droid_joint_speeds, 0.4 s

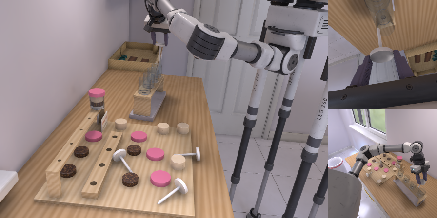R joints -2 99 72 99 60 82 -145, 485 -441 277, -37 -34 -87, 69 -73 -1, 43. Torso joints 677. Base. Camera 1143 601 515, -51 -75 -42, -84 53 7

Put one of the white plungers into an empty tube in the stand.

[0.09, -0.11, 0.17, 0.00, 0.13, -0.17, 0.03, 0.66, 0.000, 0.000, 0.000, 0.000]
